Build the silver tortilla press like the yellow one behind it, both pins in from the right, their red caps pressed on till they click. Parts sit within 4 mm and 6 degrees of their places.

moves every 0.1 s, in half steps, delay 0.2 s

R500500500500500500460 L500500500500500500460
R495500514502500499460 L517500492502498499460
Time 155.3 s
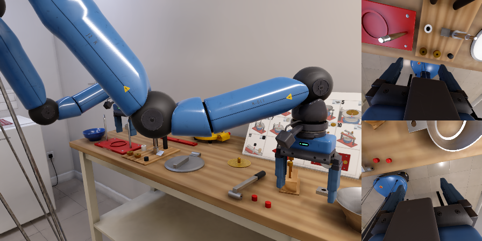C513 R561574375500600500573500431094e482525376 L434574520500600500573500431094e376535470

R488502537503500498460 L541502481505496496460
R481504560503500498500 L567504469506496495500
R476504580505500496466 L588506460508494494500
R471506590506500495500 L598506457508492491467
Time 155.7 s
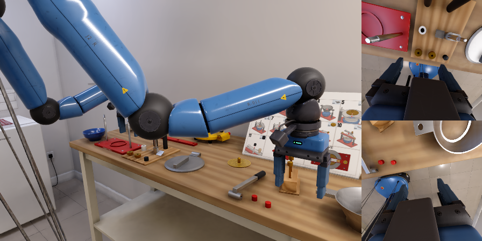C513 R559574383501600502573500431064e479527379 L443574516502600503574501433083e379535469

R473506592505500494500 L598508454510492490500
R473506592506500495500 L598506454510494490500
R471506593506498495500 L598506454510494490500
R473506592506498495500 L598506454511492491500
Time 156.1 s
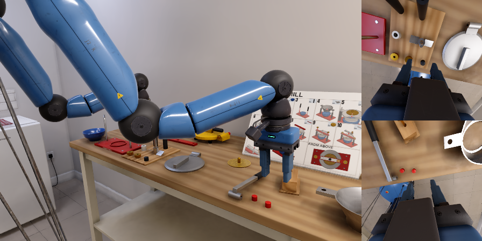C513 R553575403506600506573500431044e472531385 L465576506508599511578501437050e389532467

R471506590506500495500 L598506454509492493500
R473512586506500495500 L597510455508492491500
R475520582506500495500 L592516459508494491500
R481530560505500496500 L570528469507496492500
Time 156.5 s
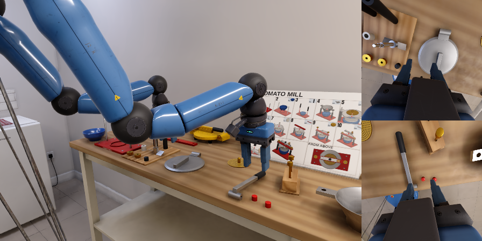C513 R547577424510599510573499432044e467532390 L487578496512597519582501443050e403525464

R489538531 L539540482
R496530511 L515536493500498497500
R498512501502500499500
L499502498502500499500
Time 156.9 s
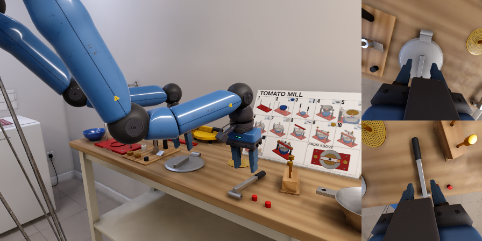C513 R544585433511599511573500432044e465533392 L498585491515596522583500445050e411519463

hold
hold
R500500500
R500504500 L500502503
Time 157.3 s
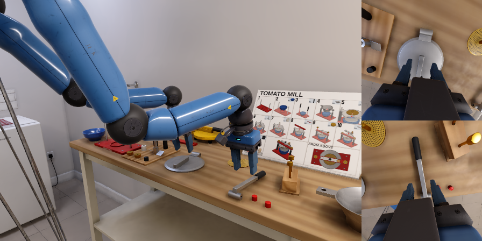C513 R544585432512599512573500432044e465533392 L497586491515596523583500445050e411520462

R500514500 L500516503
R500526500 L500528500
R500534497 L500534500
R500534497 L499534498
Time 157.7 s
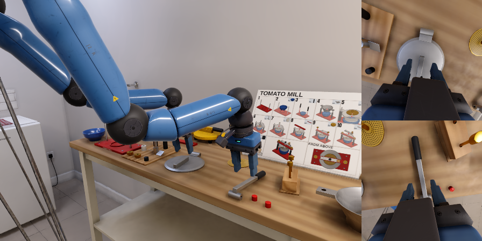C513 R544588433512599512573500432044e465533392 L497589491515596523583500445050e411519462

R500532497 L499532498
R500526497 L499528498
R500514500 L498514501
L500502500
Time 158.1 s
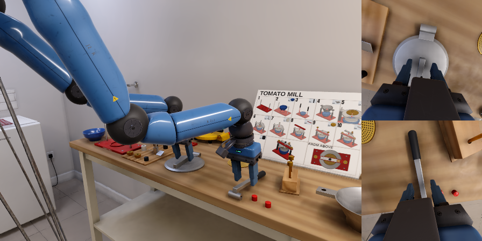C513 R544595432512599512573500432044e465533392 L497597491515596523583500445050e413518463

hold
R499498498500500500460 L499500498500500500460
R499498498500500500460 L500500500500500500460
R500500500500500500460 L500500500500500500460
R500500500
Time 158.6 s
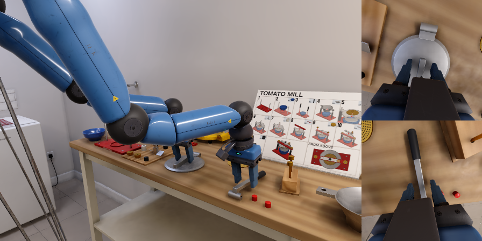C513 R544596432512599512573500432044e465533392 L497597491515596523583500445050e413517463

R500500500500500500462 L498498501500500500461
hold
hold
hold
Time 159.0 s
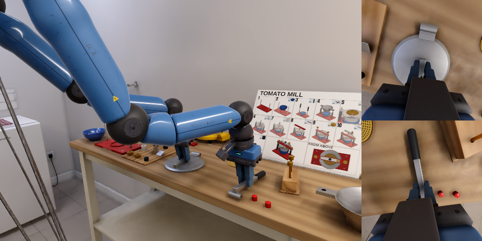C513 R544596432512599512573500432014e465533392 L497597491515596523583500445016e413517463

hold
hold
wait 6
R499478498 L498472501
R499454498 L498446504
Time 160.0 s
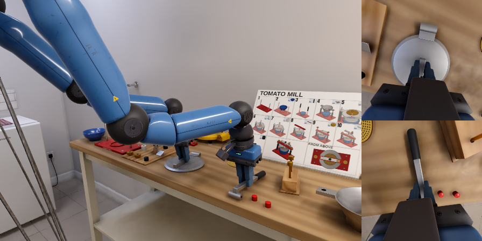C513 R544596432512599512573500432014e465533392 L497597491515596523583500445016e413517463

R498434501 L496428518
R498422501 L489418534
R500414500 L484412551500500500500
R499410498 L483416559
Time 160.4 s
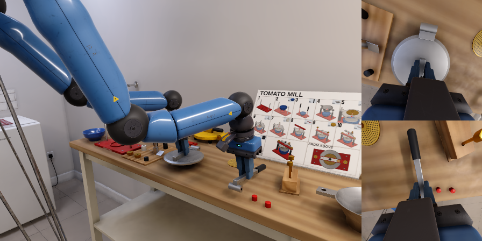C513 R544583432512599512573500432014e465533392 L496583495515596523583500445016e409520464

R500412500 L483418563
R500416500 L485416562500500500500
R500432500 L483416559
R499452498 L483420556
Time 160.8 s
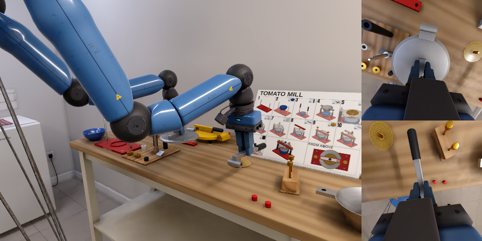C513 R544566432512599512573500432014e468531393 L493568507515596522583500444016e409520470

R497474500 L486434547
L490452533
L495472516
hold
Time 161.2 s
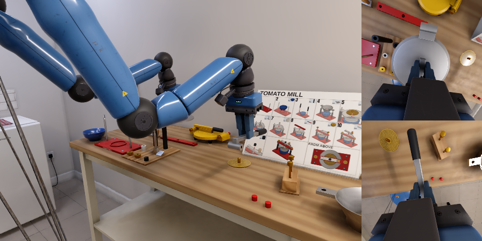C513 R544557432512599512573500432014e470530394 L489553519515597522583500444016e410517476

hold
hold
hold
hold
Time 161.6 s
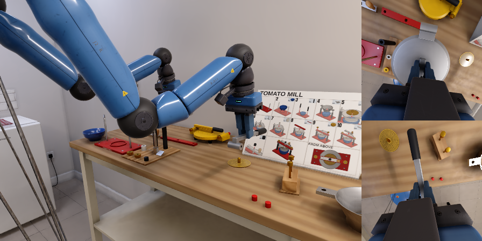C513 R544557432512599512573500432014e470530394 L489551520515596522583500444016e410516476

R498498497 L496496498
hold
R499496498
L499496498
hold
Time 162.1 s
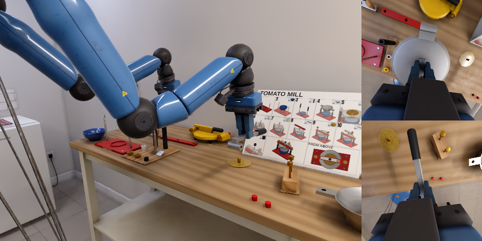C513 R544557432511599512573500432014e470530394 L489551520515596522583500444016e410517476

L499496498
B501504499
B502511498
B504519497
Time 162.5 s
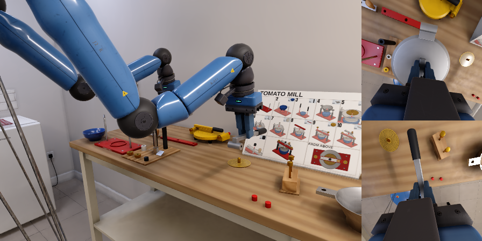C513 R544557432511599512573500432014e470530395 L489551520515596522583500444016e410517476

R494496505 B505526495
B507533494
B509540493
B510545492
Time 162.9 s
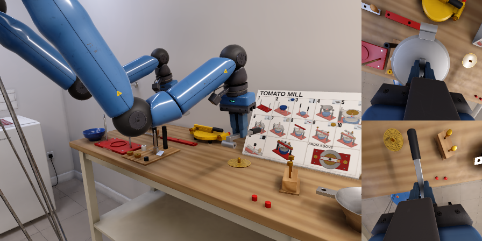C513 R538557439512599512572500431014e463530403 L484551527515596522582500443016e404517485

B511550490
B512555489
B513559489
B513562488
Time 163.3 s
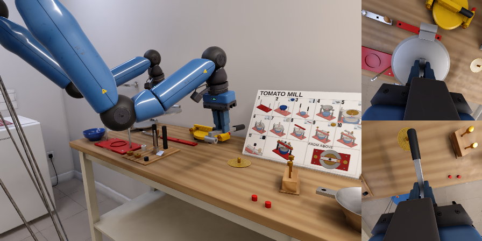C513 R526557453512599511570500429014e451530419 L475551543515596521581500441016e394517503

B514565488
B514567487
B515567487
B515567487
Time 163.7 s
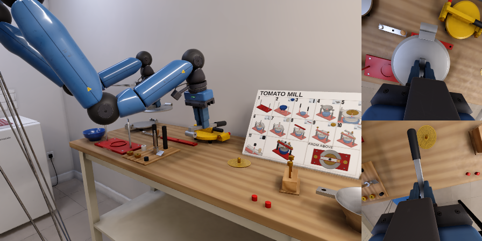C513 R511557472512599511567500426014e435530441 L464551564516596521578500438016e381517527

B514566488
B514565488
B514563488
B513559489
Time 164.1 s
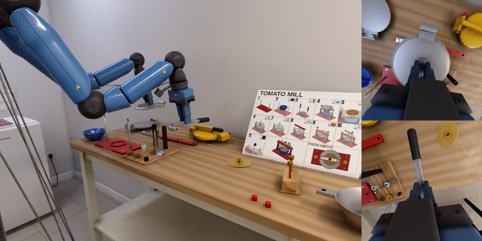C513 R497557493513599510564500423014e419530464 L453551587517596520576500435016e369517552

B511555490
B510550490
B509544491
B509539493
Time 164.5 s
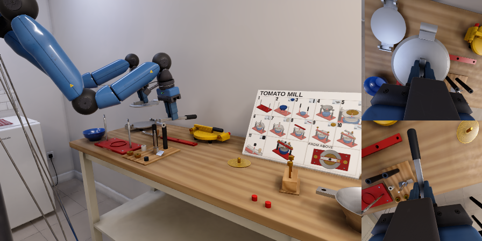C513 R485557510513599510562499421014e407530484 L445551606518596519574500432016e360517574

B507533494
B505526495
B504518497
B503511498
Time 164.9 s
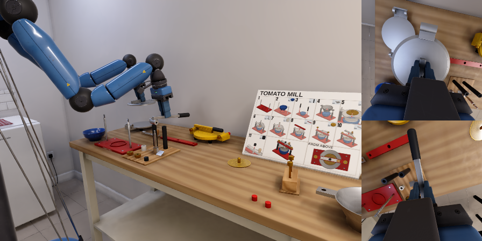C513 R479557521514599509560499420014e400530496 L440551617518596519572500431016e355517587

hold
hold
hold
hold
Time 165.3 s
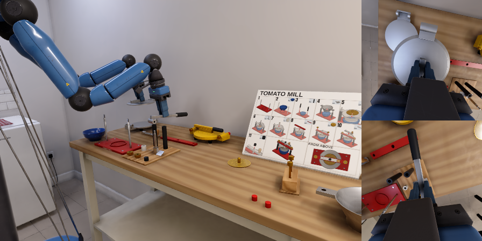C513 R478557523514599509560499420014e399530498 L439551619518596519572500431016e354517589

hold
hold
R496498528500498500500 L493510523
R496498556502494499500 L488528547
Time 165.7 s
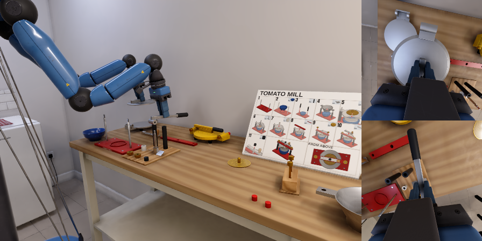C513 R478557522513599510560500420014e399530498 L440551618518596519572500431016e354517589

R496500579503492498500 L487544568
R496500596503490498500 L485550582
R495500605503488498500 L483552589
R494498606503488498500 L482554587
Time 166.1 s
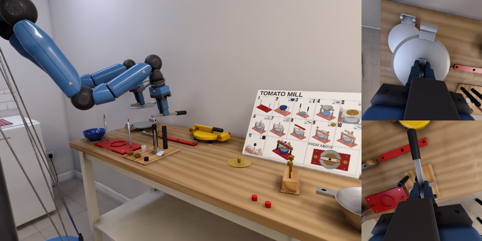C513 R477557539514598512564500423014e400528505 L437561633518596519572500431016e352517595

R494498603503490498500 L484556578
R493500602503490498500 L486558564
R494500601503488498500 L492554539500498500500
R496498602503488498500 L495546516
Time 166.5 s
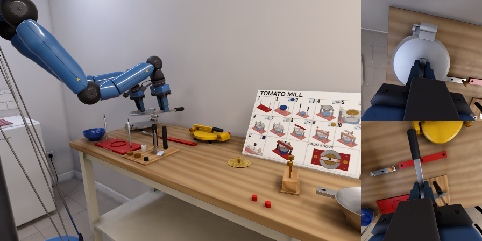C513 R476558566514598515571500430014e403524515 L433577651518597519572500431016e351514603

R496498602503490498500 L498522504
R494498601505490496500
R493498602505488496500
R494498603503488498500
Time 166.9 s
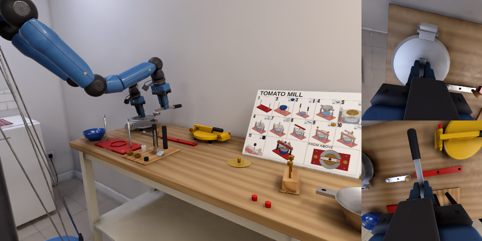C513 R476558586514597517576500435014e406517526 L433582653518597519573500431016e352513605

R496498602503490498500 L499496498
R496498596503490498500
R496498579503492498500
R497496558503494498500
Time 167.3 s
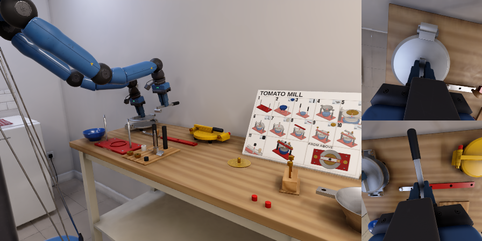C513 R474559609514597520582500442014e410504540 L433582653518597519573500431016e352513605

R499496528
hold
hold
hold
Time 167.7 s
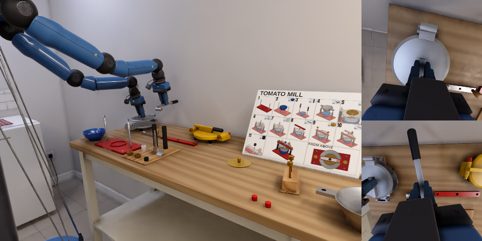C513 R474559618514597522583500445014e411496546 L433582653518597519573500431016e352513605

hold
R500498497 L500496500
R502498496 L502496499
hold
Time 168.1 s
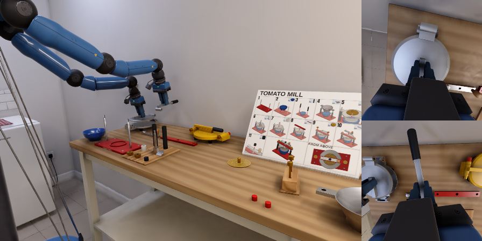C513 R474559617514597522583500444014e412496545 L433582653518597519573500431016e352513605

L500494497
hold
hold
L498498497
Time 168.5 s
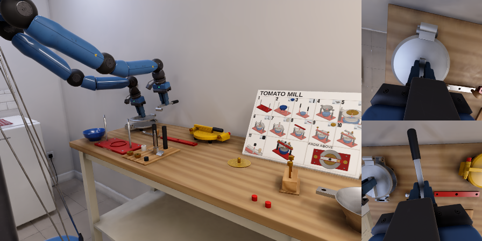C513 R475559617514597522583500444014e412496545 L434582652518597519573500431016e353512605

L498500497
L498502494
L498502494
L499506496
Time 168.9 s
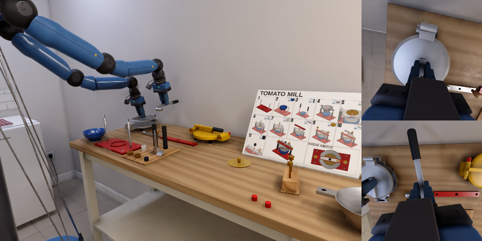C513 R475559617514597522583500444014e412496545 L434583652518597519573500431016e353513605

L499508498
L497506500
L496504501
L497508500
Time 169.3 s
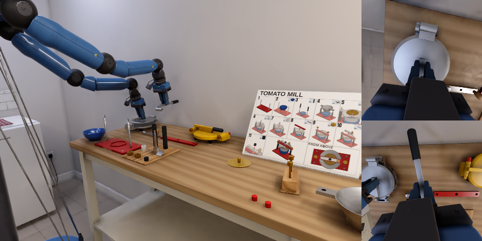C513 R475559617514597522583500444014e412496545 L433585651518597519573500431016e353512605

L499512498
L500514497
L500512497
L500504500
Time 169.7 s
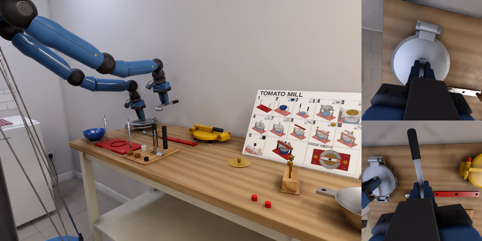C513 R475559617514597522583500444014e412496545 L433589651518597519573500431016e354511605

L500498500
hold
hold
L499498498500500500518
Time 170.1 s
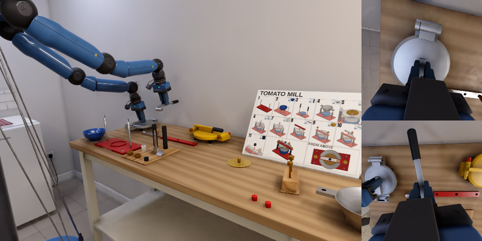C513 R475559617514597522583500444014e412496545 L434590652518597519573500431016e354511605

hold
hold
hold
hold
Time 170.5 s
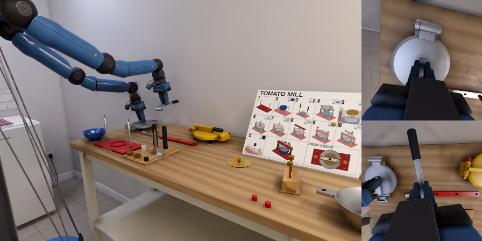C513 R475559617514597522583500444014e412496545 L434590652518597519573500431021e355510606

hold
L497498500
L497480500
L498460497500500500540
L485450484500500500540
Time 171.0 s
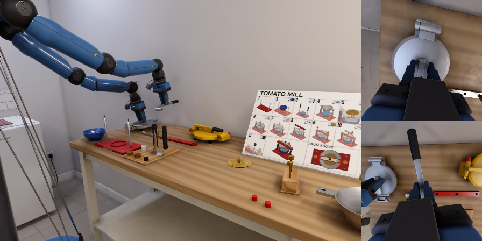C513 R474559617514597522583500444014e412496545 L433589651518597519573500431034e354511605

L470450468500502500540
L452464451500502500540
L441478440500500500531
L438494437
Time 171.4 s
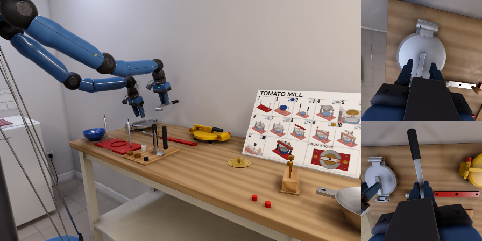C513 R475559617514597522583500444014e412496545 L429579647518596519572500431060e344521599

L445506442
L463524463
L485534484
L496524495
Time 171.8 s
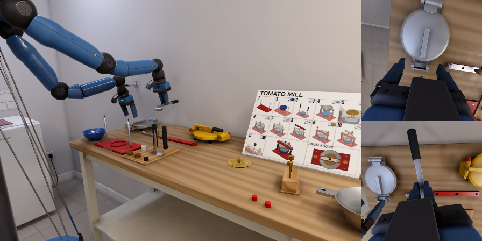C513 R474559617514597522583500444014e412496545 L416578634518596519572500431084e332530591

hold
hold
hold
L497516500
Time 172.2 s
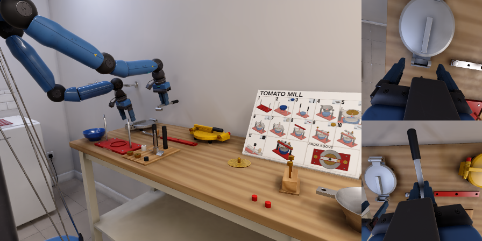C513 R475559617514597522583500444014e412496545 L416583633518597519572500431084e331531591

L497534500
L499542498
L500544500
L500540500
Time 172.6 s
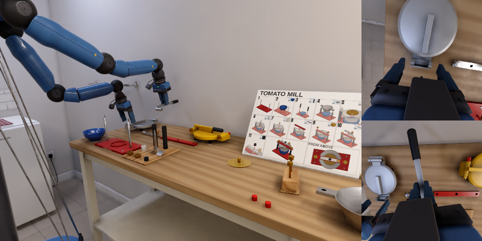C513 R474559617514597522583500444014e412496545 L415588633518597519572500431084e331531591

L499532498
L499518498
hold
hold
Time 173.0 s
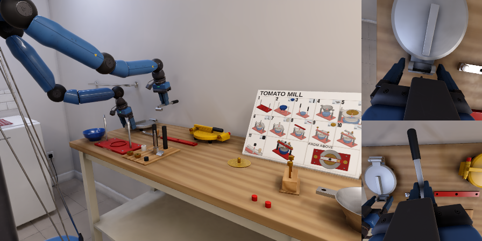C513 R475559617514597522583500444014e412496545 L415596633518597519572500431084e331531591

L500500500502500499460
L500500500500500500460
L499498498500500500460
hold
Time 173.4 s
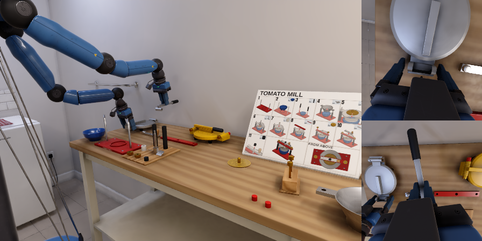C513 R474559617514597522583500444014e412496545 L415596633518596519572500431084e331531591

hold
L500500500500500500460
L500500500500500500490
L500500500500500500490
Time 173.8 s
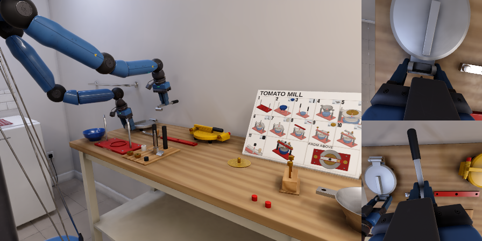C513 R474559617514597522583500444014e412496545 L415596633518596519572500431065e331531590

L500500500500500500490
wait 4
L489498496500498500500
L481496492500496500500
L473496488500494500500
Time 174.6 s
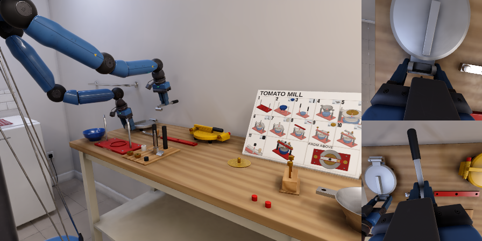C513 R475559617514597522583500444014e412496545 L415596633518596519572500431065e331531590

L469496486500492500500
L466496486500492500500
L468496485500492500500
L469498486501492502500
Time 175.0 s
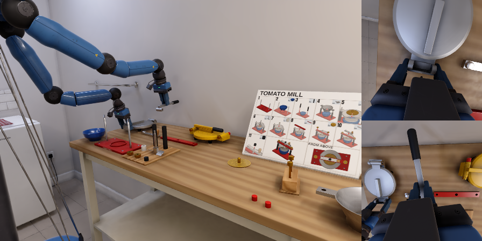C513 R475559617514597522583500444014e412496545 L410596631518596520575500433066e326534588

L473500488501492502500
L481502492
hold
L492502496497496500500
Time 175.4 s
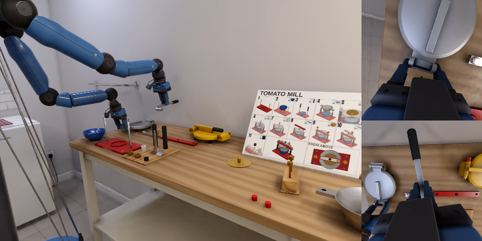C513 R475559617514597522583500444014e412496545 L406596629517596521577501436064e322535586

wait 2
L487500493
L480500488
L476500486
L478500484
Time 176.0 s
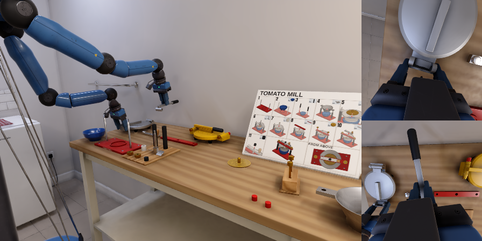C513 R475559617514597522583500444014e412496545 L405596628517596521577501436064e320536585

L483500488
L489500493
hold
hold
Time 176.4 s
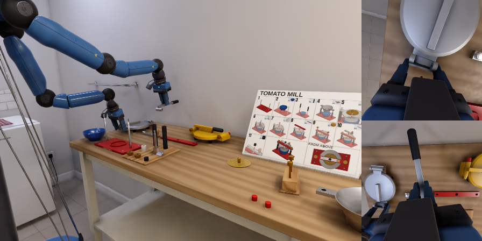C513 R475559617514597522583500444014e412496545 L403596626517596521577501436063e318536584

L496500498497498500520
hold
hold
hold
hold
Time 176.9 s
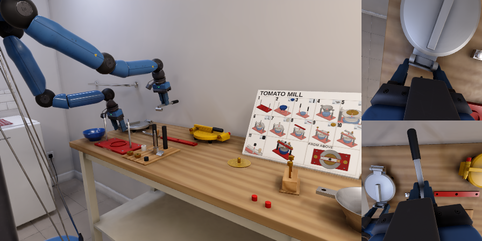C513 R475559617514597522583500444014e412496545 L402596626516596521577501436063e318536584

hold
R496498501 L500494500
R479502509500502500500 L502472499
R457506516500506500500 L499448498
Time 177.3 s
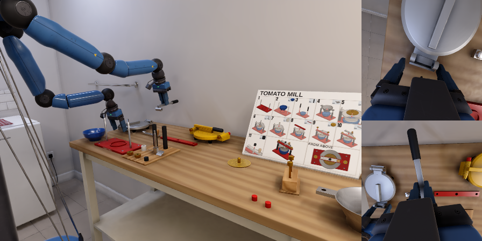C513 R474559617514597522583500444014e411496545 L402596626517597520578500437083e318536584

R434510523500508500500 L489430493503500498500
R420510531500510500500 L478420484505500494500
R413512532500512500500 L464416473509500488500
R412512533500512500500 L451418462513500485500
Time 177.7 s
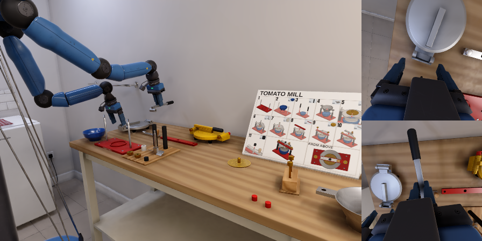C513 R461561622516597521580500440014e403503546 L400581624519596522578499437083e315537583

R413512532500510500500 L440426453514500482500
R415512533500510500500 L434436447514500482500
R415514533500512500500 L429452444514500482500
R415512533503512500500 L426468444514500482500
